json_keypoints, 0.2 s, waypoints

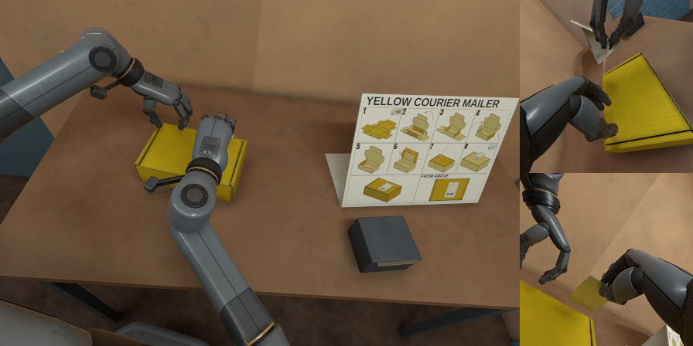R 555 -56 186, 78 7 -63, 63 3 78, 0, tips 17 40 123, 24 53 124, 6 53 124, -13 49 120. L 600 86 124, 3 -4 -100, -33 94 -5, 38, tips 17 -19 123, 26 -74 125, 6 -75 124, -15 -75 121. Base. Camera 124 -216 654, 60 7 -80, 25 -96 11
{"right": {"points": [462.0, -64.4, 261.7, 548.8, -56.6, 178.6, 561.3, -56.1, 194.1], "thumb": [16.8, 40.1, 123.0], "index": [24.0, 52.6, 124.1], "middle": [5.6, 53.2, 124.4], "ring": [-12.8, 48.8, 119.9]}, "left": {"points": [597.0, 90.8, 243.4, 590.4, 113.4, 122.2, 609.8, 58.5, 124.9], "thumb": [16.7, -19.4, 123.2], "index": [26.0, -74.0, 124.7], "middle": [5.6, -74.5, 124.4], "ring": [-15.1, -75.0, 121.0]}, "base": [0.0, 0.0, 0.000]}

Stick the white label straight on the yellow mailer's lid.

{"right": {"points": [461.9, -29.2, 244.9, 551.9, -22.9, 165.2, 563.9, -22.4, 181.2], "thumb": [17.9, 48.1, 120.1], "index": [23.1, 47.1, 121.9], "middle": [5.6, 50.0, 122.9], "ring": [-13.0, 48.8, 120.2]}, "left": {"points": [597.0, 91.0, 243.4, 590.4, 113.4, 122.2, 609.8, 58.7, 125.0], "thumb": [16.8, -19.3, 123.1], "index": [25.9, -74.0, 124.6], "middle": [5.6, -74.1, 124.2], "ring": [-15.5, -75.6, 121.0]}}
